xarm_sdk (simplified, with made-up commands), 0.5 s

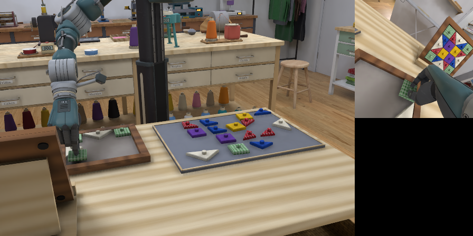R 276 -678 52, 3 1 -100, 77 -63 2, 2, tips 15 34 125, 16 57 126, 7 45 64, -10 43 57, -21 41 52. Base. Camera 1032 -1111 458, -62 70 -36, 76 66 -2
arm.set_servo_cartesian([275.6, -677.7, 51.8, 178.8, -1.5, 50.7])
arm.set_gripper_position(19)
arm.move_thumb(15.2, 33.8, 124.5)
arm.move_index(16.1, 56.9, 125.9)
arm.move_middle(6.9, 44.8, 64.0)
arm.move_ring(-9.9, 42.5, 57.0)
arm.move_little(-21.4, 41.5, 51.9)
base.move(0.0, 0.0, 0.0)

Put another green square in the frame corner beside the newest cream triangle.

arm.set_servo_cartesian([275.4, -687.6, 40.7, 178.8, -1.4, 50.7])
arm.set_gripper_position(0)
arm.move_thumb(16.3, 41.2, 122.4)
arm.move_index(17.2, 50.1, 123.4)
arm.move_middle(6.8, 44.8, 64.1)
arm.move_ring(-10.0, 42.6, 57.0)
arm.move_little(-21.3, 41.6, 51.7)
base.move(-0.1, 0.1, 0.0)
